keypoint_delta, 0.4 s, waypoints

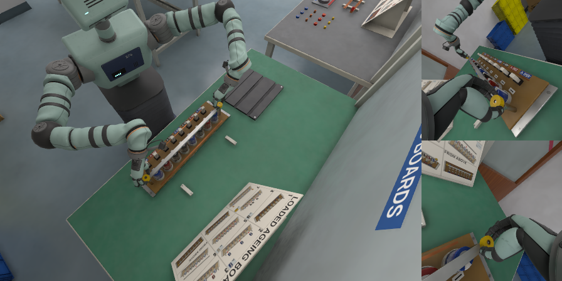R -272 730 226, 1 100 1, -28 1 -96, 20, tips 14 23 104, 20 56 105, 6 57 104. L 18 729 568, 1 100 0, 72 0 69, 20, tips 14 -23 104, 21 -57 105, 5 -56 105. Base. Camera 832, -3 89 46, 100 3 0

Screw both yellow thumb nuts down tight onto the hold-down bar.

R500498502496501481497500512t500514496i498490497m500494498 L501500500489500485506499512t498489497i498509498m500507497 B500500500
